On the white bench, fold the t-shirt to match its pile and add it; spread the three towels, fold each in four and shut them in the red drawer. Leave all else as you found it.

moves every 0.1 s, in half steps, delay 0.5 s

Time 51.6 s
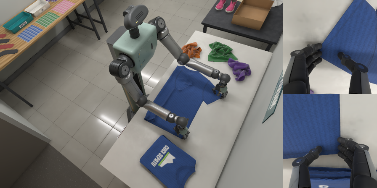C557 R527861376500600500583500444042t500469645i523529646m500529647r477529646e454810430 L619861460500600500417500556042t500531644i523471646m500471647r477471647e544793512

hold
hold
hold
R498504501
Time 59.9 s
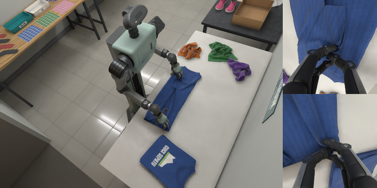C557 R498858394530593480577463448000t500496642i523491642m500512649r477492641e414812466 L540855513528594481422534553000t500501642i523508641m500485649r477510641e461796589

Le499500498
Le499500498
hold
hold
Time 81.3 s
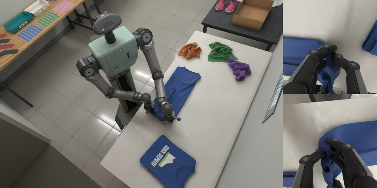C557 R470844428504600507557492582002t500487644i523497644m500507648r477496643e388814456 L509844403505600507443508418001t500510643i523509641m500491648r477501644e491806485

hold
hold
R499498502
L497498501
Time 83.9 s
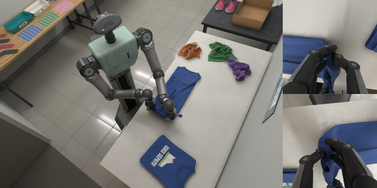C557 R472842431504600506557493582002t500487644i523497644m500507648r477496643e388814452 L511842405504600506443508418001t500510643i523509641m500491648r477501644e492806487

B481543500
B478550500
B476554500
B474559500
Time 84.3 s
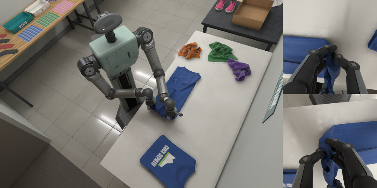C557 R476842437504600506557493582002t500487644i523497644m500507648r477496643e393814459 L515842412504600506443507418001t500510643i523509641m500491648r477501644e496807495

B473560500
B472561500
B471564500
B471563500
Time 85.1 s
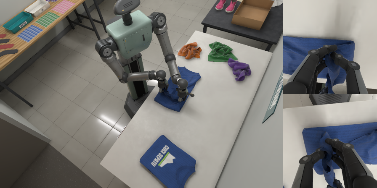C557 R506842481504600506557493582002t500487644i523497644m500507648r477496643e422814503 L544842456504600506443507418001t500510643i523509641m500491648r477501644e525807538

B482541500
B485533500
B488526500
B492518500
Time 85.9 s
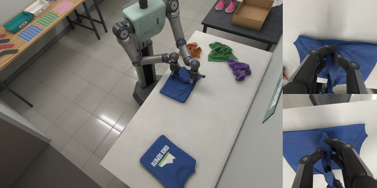C557 R531842518503600506557493582002t500487644i523497644m500507648r477496643e447814539 L569842493504600505443506418001t500510643i523509641m500491648r477501644e550807574

hold
hold
hold
hold
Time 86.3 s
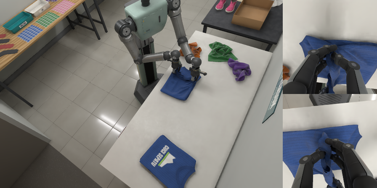C557 R532842520504600506557493582002t500487644i523497644m500507648r477496643e448814541 L571842495504600505443507418001t500510643i523509641m500491648r477501644e551807576

hold
hold
hold
hold
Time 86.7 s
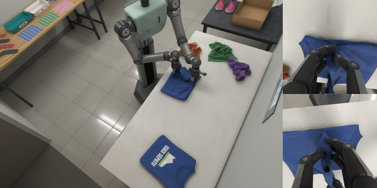C557 R532842520504600506557493582002t500487644i523497644m500507648r477496643e448814541 L571842495504600505443507418001t500510643i523509641m500491648r477501644e551807577

hold
R503502507498500499500 L502500508498500499500
R508504514 L506504513
R510506518496500500500 L510508518496500500500
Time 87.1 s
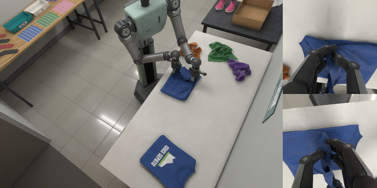C557 R532842520504600506557493582002t500487644i523497644m500507648r477496643e448814541 L571842495504600505443507418001t500510643i523509641m500491648r477501644e551807577

R512510519494500501500 L512508519494500501500
R513512520493500500500 L511510521494500501500
R515512521494500499500 L512514522494500499500
R516514524494500499500 L514516523494500499500
R515516526494500499500 L514516523494500499500
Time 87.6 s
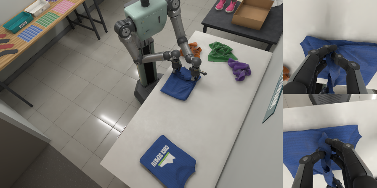C557 R533843522504600504557494582002t500487644i523497644m500507648r477496643e448814541 L572843497504600504443505418001t500510643i523509641m500491648r477501644e551808579

R515520526495500497500 L514518523494498499500
R514518523496500495500 L511520521497500498500
R511518521 L509518520498500496500
R510520518498500496500 L510518518496500495500
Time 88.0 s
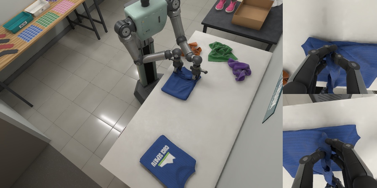C557 R537846527504600499557498582002t500487644i523497644m500507648r477496643e449813539 L575847501504600499443502418001t500510643i523509641m500491648r477502644e550810585

R510518518498500496500 L509518515
R508518517498500496500 L508518514498500496500
R508514514 L504516512
R504512512499500497500 L504514509499500497500
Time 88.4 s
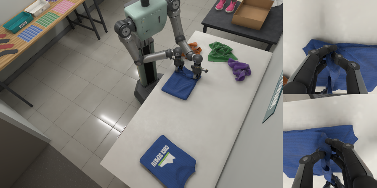C557 R540851531506600496557500582002t500487644i523497644m500507648r477496643e449813539 L578851506506600496443500418001t500510643i523509641m500491648r477502644e548812591

L501508506
R499502502
R497500501
hold
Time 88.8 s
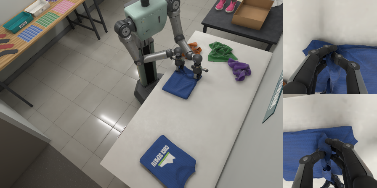C557 R542855535508600495557500582002t500487644i523497644m500507648r477496643e449813539 L580855509508600494443500418001t500510643i523509641m500491648r477502644e546813595

hold
hold
hold
hold
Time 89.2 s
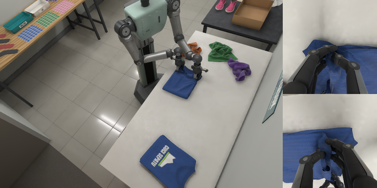C557 R543856535509599495557499582002t500487644i523497644m500507648r477496643e449813539 L580856509509599494443500418001t500510643i523509641m500491648r477502644e546813596

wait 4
Rt500517491i500501499m500489494r500501499 Lt500487494i500495502m500513494r500501499
Rt500500498i500515503m500506499r500516503 Lt500504499i500477505m500496497r500485502
Rt500483500i500529503m500516499r500529503 Lt500521502i500465506m500480499r500475503
Rt500477501i500533502m500523499r500533502 Lt500526503i500463504m500482499r500470502
Rt500477502i500527501m500522500r500525501 Lt500527502m500480499r500477501
Rt500487501i500514500 Lt500514501r500485500
Rm500507500 Lt500508500m500494500r500493500
Rt500499500i500501500m500502500r500502500 Lm500498500
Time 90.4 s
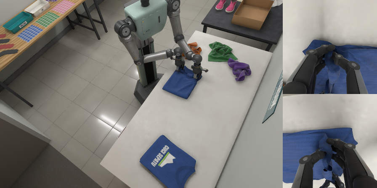C557 R543856535509599495557499582009t500486643i523509646m500512647r477509646e449813539 L581856509509599494443500418010t500513642i523492646m500486647r477491646e546813596

hold
hold
hold
hold
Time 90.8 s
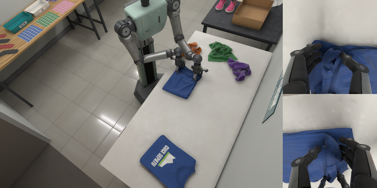C557 R543856536509599495557499582050t500465645i523533647m500533647r477533647e449813539 L581856509509599494443500418051t500535645i523468647m500467646r477468647e546813596

R497496501 L497496501t500499500
hold
R497494501 L497494501
R497494501 L499494502t500499500
R499494502 L499492502t500499500
R499494502
L497496501
L497496501
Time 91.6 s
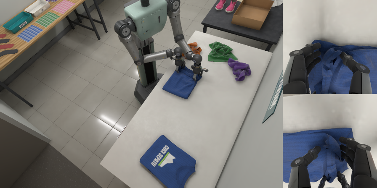C557 R543856535509599495557499582050t500465645i523533647m500533647r477533647e449813539 L580856509509599494443500418051t500536645i523467647m500467646r477467647e546813596

R497498501
hold
hold
R497496501 L497496501
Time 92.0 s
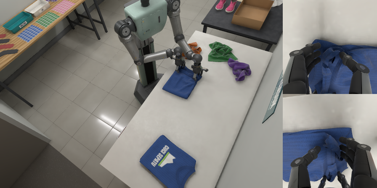C557 R543855536509599495557499582050t500465645i523533647m500533647r477533647e449813539 L581855509509599494443500418051t500535645i523467647m500467646r477467647e547813596

R497488501e502488497 L497488501e497490498
R497474501e502472497 L497472501e497474498
R499458502e503460499 L497458501e499460497
R499448502e503456499 L497448501e504456498
R497446501e503456499 L499446502e504456498
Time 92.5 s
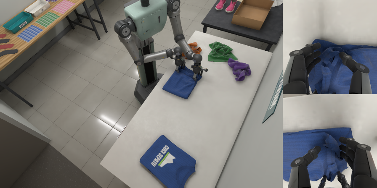C557 R543855536509599495557499582050t500465645i523533647m500533647r477533647e449813539 L580855509509599494443500418051t500535645i523467647m500467646r477467647e547813596

R497452501e502458501 L499452502e501456498
R497458501e502458501 L497458501e499458497
R497458501e502458501 L497458501e499458497
R497458501e502458501 L497456501e499458497
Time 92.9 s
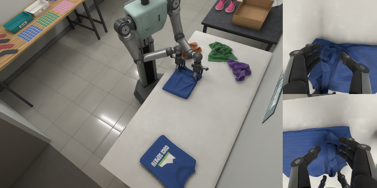C557 R543848536509599495557499582050t500465645i523533647m500533647r477533647e450806538 L580848509509599494443500418051t500535645i523467647m500467646r477467647e547806596

R497460501e502460501 L497458501e499460497
R499464502e501460503 L497464501e497460498
R499478502e499466502 L497480501e494468499
Re499484502 Le497484498
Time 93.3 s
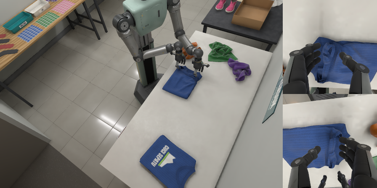C557 R543838536509599495557499582050t500465645i523533647m500533647r477533647e450797538 L580838509509599494443500418051t500535645i523467647m500467646r477467647e547796596

L499498502
hold
hold
hold
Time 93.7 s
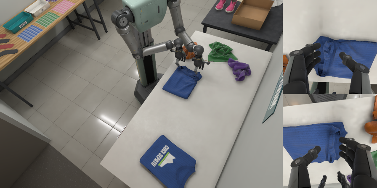C557 R543830536509599495557499582050t500465645i523533647m500533647r477533647e449788539 L580830509509599494443500418051t500535645i523467647m500467646r477467647e547788596

hold
Le489502498
hold
L496498500e482502498
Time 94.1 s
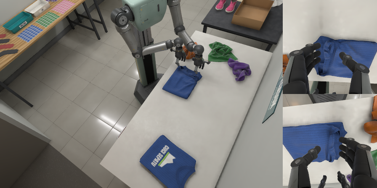C557 R543830536509599495557499582050t500465645i523533647m500533647r477533647e449788539 L581830509509599494443500418051t500535645i523467647m500467646r477467647e547788596

Le482502496
hold
hold
R497498501
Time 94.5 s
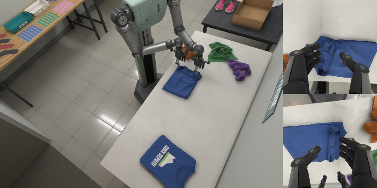C557 R543830536509599495557499582050t500465645i523533647m500533647r477533647e449788539 L581830509509599494443500418051t500535645i523467647m500467646r477467647e545788596

hold
hold
B502501497
B509505485
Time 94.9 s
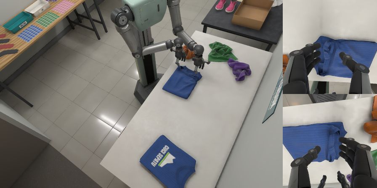C557 R543830536509599495557499582050t500465645i523533647m500533647r477533647e449788539 L580830509509599494443500418051t500535645i523467647m500467646r477467647e543789596

B520510467
B530514451
B535515444
B534515447
B527512457
L493494506498500499500 B515507475
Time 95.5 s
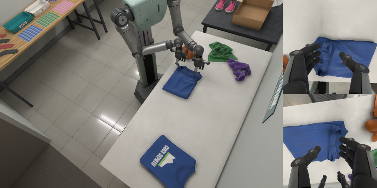C557 R543829531509599494560500580050t500465645i523533647m500533647r477533647e451788537 L579829503509599493439500421051t500535645i523467647m500467646r477467647e547789590

R489494511498500499500
hold
hold
hold
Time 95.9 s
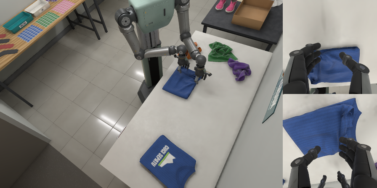C557 R547830508507600493573499569050t500465645i523533647m500533647r477533647e455788532 L578831474507600493427500432051t500535645i523467647m500467646r477467647e558789569

hold
hold
hold
hold
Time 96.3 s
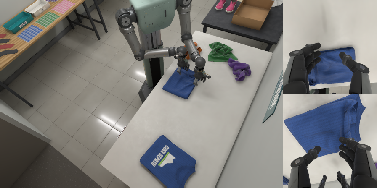C557 R545829510508599492573500569050t500465645i523533647m500533647r477533647e454788532 L576829476508599492427500432051t500535645i523467647m500467646r477467647e558789568

hold
hold
R488500498500514500500t500499500i500501500m500501500r500501500 L497500497500514500500t500501500i500498500m500499500r500499500
R481500495502526501500 L496500494502526501500
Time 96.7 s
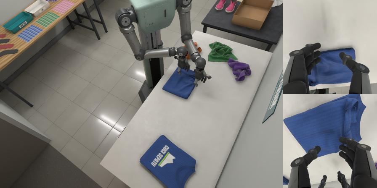C557 R546830509507599493573500568050t500465645i523533647m500533647r477533647e455788532 L577830475507599492427500432051t500535645i523467647m500467646r477467647e558789568

R474500495503532499500 L494500494503532499500
R474500495503532499500r500501500 L493500495503532499500m500499500
R474502497502532501500 L492500497503532499500
R475502497504532501500 L492500497502532501500
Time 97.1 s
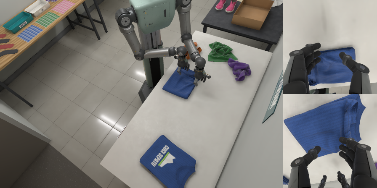C557 R544830509507599492577500563051t500465645i523533647m500533647r477533647e454788531 L577830475506599492422500437051t500535645i523466647m500467646r477467647e558789568

R476502496504534501500 L493500495502534501500
R476502496503534499500 L493500495503534499500
R476502496503534499500 L493502495503532499500
R476502496502534501500 L493502495502532501500
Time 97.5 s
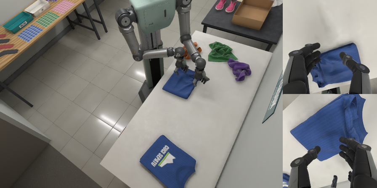C557 R539830507505600493590499543052t500465645i523534647m500534647r477534646e451789530 L576830474505600493410501457052t500536645i523466647m500466646r477466647e556789566

R476500496502534501500 L491500495502534501500
R476502496502534501500 L491500495503536499500
R476504496504534501500 L492502493503536499500
R477502494502534501500 L492502493503534499500
